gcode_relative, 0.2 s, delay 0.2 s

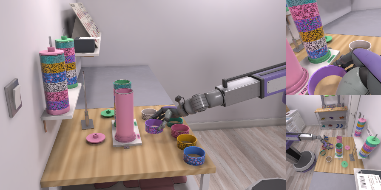R 848 8 65, 72 15 -68, 21 -98 0, 82, tips 15 0 122, 21 98 121, 4 96 123, -13 93 120, -28 93 103. Base. Camera 1061 1104 611, -13 -93 -34, -99 14 0

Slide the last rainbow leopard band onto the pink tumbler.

G91 G1 X2.3 Y-1.5 Z48.5 A0.0 B0.0 C0.0 S66.4
